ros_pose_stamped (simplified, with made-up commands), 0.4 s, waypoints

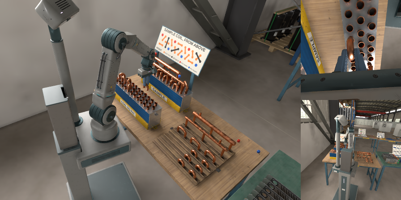R 416 202 248, -1 -1 -100, -98 -19 1, 15. Base. Camera -142 -850 1097, 38 67 -64, 89 -45 6
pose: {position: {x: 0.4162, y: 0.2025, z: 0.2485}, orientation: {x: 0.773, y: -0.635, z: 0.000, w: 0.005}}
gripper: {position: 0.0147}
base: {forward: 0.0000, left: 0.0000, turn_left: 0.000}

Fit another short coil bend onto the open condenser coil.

pose: {position: {x: 0.3984, y: 0.2846, z: 0.2383}, orientation: {x: 0.772, y: -0.636, z: -0.001, w: 0.005}}
gripper: {position: 0.0000}
